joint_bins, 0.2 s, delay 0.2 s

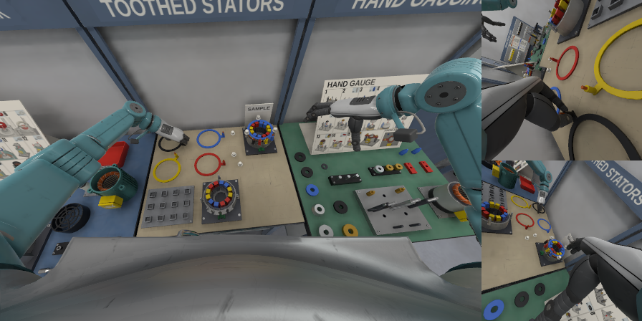R joints 28 53 -11 125 71 -85 -4, 409 -255 255, 0 0 -100, 70 71 0, 96, tips 15 -30 112, 21 123 113, 4 124 114. L joints 56 30 -58 39 105 -67 -123, 556 260 28, 33 -8 -94, 25 97 0, 0, tips 15 -35 124, 16 -56 125, 6 -44 70. Torso joints 391. Base. Camera 110 0 611, 51 0 -86, 0 -100 0

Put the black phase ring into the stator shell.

128 128 128 128 128 128 128 255 128 128 128 128 128 128 128 128 128 132 137 121 144 133 130 139 0 128 128 128 128 128 128 128 128 127 128 128 128 128
